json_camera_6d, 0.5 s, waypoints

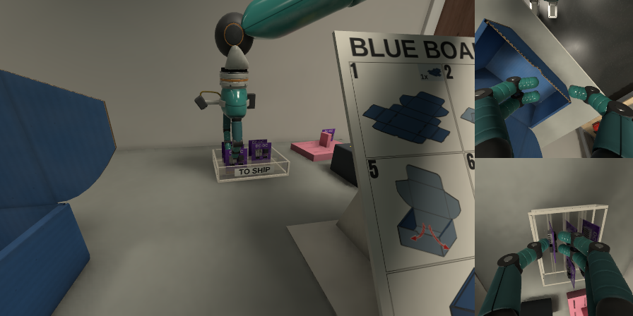R -9 -20 454, -1 88 48, -19 -47 86, 13, tips 0 -16 145, 12 14 146, -12 14 146. L -323 73 16, 0 93 37, -61 30 -74, 40, tips 0 29 130, 12 -28 130, -12 -28 130. Base. Head -51 22. Camera 1070, 0 -93 -37
{"right": {"position": [-0.009, -0.020, 0.454], "rotation": [-0.983, 0.078, -0.168, -0.185, -0.473, 0.861], "gripper": 0.013, "thumb": [0.000, -0.016, 0.145], "index": [0.012, 0.014, 0.146], "middle": [-0.012, 0.014, 0.146]}, "left": {"position": [-0.323, 0.073, 0.016], "rotation": [0.794, 0.228, -0.564, -0.608, 0.295, -0.737], "gripper": 0.040, "thumb": [0.000, 0.029, 0.130], "index": [0.012, -0.028, 0.130], "middle": [-0.012, -0.028, 0.130]}, "base": [0.000, 0.000, 0.000], "head": [-0.899, 0.383]}

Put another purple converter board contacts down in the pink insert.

{"right": {"position": [-0.008, -0.020, 0.455], "rotation": [-0.983, 0.077, -0.168, -0.185, -0.474, 0.861], "gripper": 0.003, "thumb": [0.000, -0.011, 0.145], "index": [0.012, 0.010, 0.146], "middle": [-0.012, 0.009, 0.146]}, "left": {"position": [-0.323, 0.073, 0.016], "rotation": [0.794, 0.228, -0.564, -0.608, 0.295, -0.737], "gripper": 0.040, "thumb": [0.000, 0.029, 0.130], "index": [0.012, -0.029, 0.130], "middle": [-0.012, -0.028, 0.130]}, "base": [0.000, 0.000, 0.000], "head": [-0.899, 0.383]}
